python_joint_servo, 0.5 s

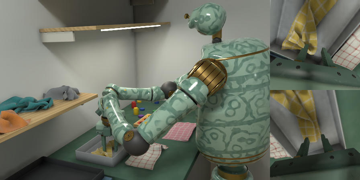R joints 63 -21 -29 42 151 123 93, 555 50 51, -2 1 -100, 98 -18 -2, 38. L joints 49 30 -45 98 96 -132 18, 497 198 47, 5 1 -100, -96 -26 -5, 42. Torso joints 310. Base. Camera -107 1129 579, 43 -87 -24, -90 -43 -5
right.servo_j([1.104, -0.374, -0.513, 0.727, 2.639, 2.144, 1.630])
right.gripper.move(0.038)
left.servo_j([0.862, 0.523, -0.791, 1.709, 1.675, -2.309, 0.314])
left.gripper.move(0.042)
torso.move(0.310)
base.move(0.000, 0.000, 0.000)

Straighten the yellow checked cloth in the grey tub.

right.servo_j([1.069, -0.379, -0.495, 0.717, 2.630, 2.092, 1.647])
right.gripper.move(0.034)
left.servo_j([0.843, 0.480, -0.799, 1.658, 1.593, -2.265, 0.268])
left.gripper.move(0.038)
